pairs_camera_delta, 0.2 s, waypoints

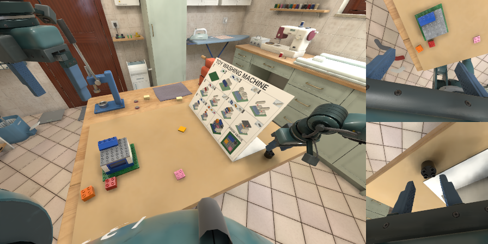R 358 99 516, -1 51 86, -100 2 -2, 46. L -274 -67 301, 0 75 66, 99 11 -12, 110. Base. Camera 485, 0 -75 -66

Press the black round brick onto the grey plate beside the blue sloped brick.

R: position x=-1 y=-1 z=-1 | base forward=+0 left=+0 turn_left=+0.0
